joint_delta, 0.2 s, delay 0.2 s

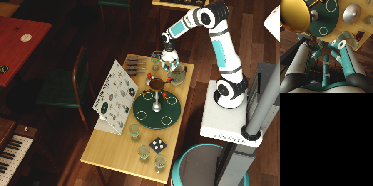R joints 37 25 117 1 41 87, 421 -273 316, -4 4 -100, -57 -82 -1, 28, tips 0 -22 147, 21 -6 146, 13 18 147, -13 17 146, -21 -7 147. Torso joints 853. Base. Camera 204 952 1609, 21 -59 -78, -96 -27 -5

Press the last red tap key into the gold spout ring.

R589635342491521371501t500500500i500500500m500500499r500500500l500500500 B500500500
